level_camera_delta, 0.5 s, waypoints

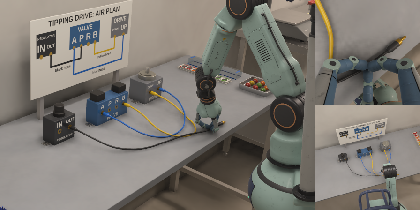R 298 911 1849, 24 93 29, 96 -19 -20, 2, tips 0 -8 134, 7 4 130, -9 6 133. Base. Camera 1769, 4 41 91, 100 -9 0

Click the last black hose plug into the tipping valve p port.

R500500500500500500528t500484499i512507502m489505499 B499500500
